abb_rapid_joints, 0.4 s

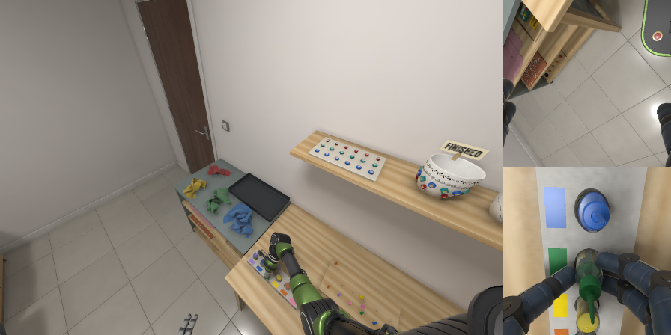R joints -9 10 61 26 -98 44, 443 -118 836, 4 -3 -100, 80 -60 5, 16, tips 0 -17 144, 12 17 146, -12 15 146. L joints -6 -56 137 0 -92 1, 167 212 1011, 48 -5 -88, -87 8 -48, 126, tips 0 75 145, 12 -74 147, -12 -74 147. Torso joints 829. Base. Camera 116 -3 1845, 76 -3 -65, -4 -100 0
T_ROB_R: MoveAbsJ [-9.2,10.3,60.8,26.3,-98.0,43.6], vmax, fine, tool0;
T_ROB_R: g_MoveTo 15.9;
T_ROB_R: Set_thumb [0.0,-16.8,144.4];
T_ROB_R: Set_index [11.5,16.9,146.2];
T_ROB_R: Set_middle [-11.5,15.4,145.9];
T_ROB_L: MoveAbsJ [-6.0,-56.3,137.3,0.3,-92.3,0.8], vmax, fine, tool0;
T_ROB_L: g_MoveTo 126.1;
T_ROB_L: Set_thumb [0.0,75.2,145.4];
T_ROB_L: Set_index [11.5,-74.1,146.5];
T_ROB_L: Set_middle [-11.5,-74.1,146.5];
Set_torso [829.2];
Set_base [0.0,0.0,0.0];

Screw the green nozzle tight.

T_ROB_R: MoveAbsJ [-9.2,10.2,61.2,26.3,-98.3,43.8], vmax, fine, tool0;
T_ROB_R: g_MoveTo 18.1;
T_ROB_R: Set_thumb [0.0,-19.0,144.5];
T_ROB_R: Set_index [11.5,18.0,146.3];
T_ROB_R: Set_middle [-11.5,17.5,146.0];
